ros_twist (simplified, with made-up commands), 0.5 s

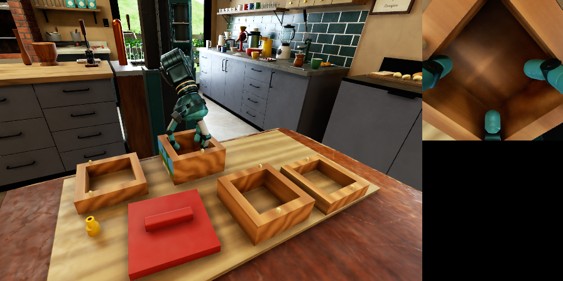R 354 -68 81, 3 -1 -100, -96 -29 -3, 79, tips 0 -55 152, 40 23 152, -37 21 152. Base. Camera 881 -261 400, -79 39 -48, 43 90 3

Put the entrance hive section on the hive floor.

twist: {linear: {x: 0.000, y: 0.000, z: -0.003}, angular: {x: 0.00, y: 0.00, z: 0.00}}
gripper: {position: 0.060}
thumb: {thumb_x: 0.000, thumb_y: 0.020, thumb_z: 0.000}
index: {index_x: -0.016, index_y: -0.008, index_z: 0.000}
middle: {middle_x: 0.015, middle_y: -0.009, middle_z: 0.000}
cmd_vel: {linear: {x: 0.000, y: 0.000}, angular: {z: 0.000}}
